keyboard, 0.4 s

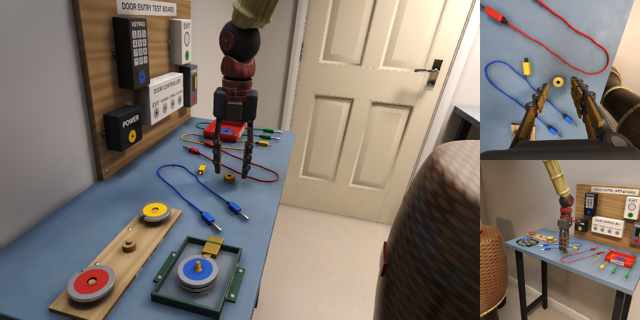R 3 325 651, 0 100 0, 100 0 -7, 50. Camera 372, 3 43 90, 100 -7 0

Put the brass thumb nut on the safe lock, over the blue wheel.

> a2 f11 w2
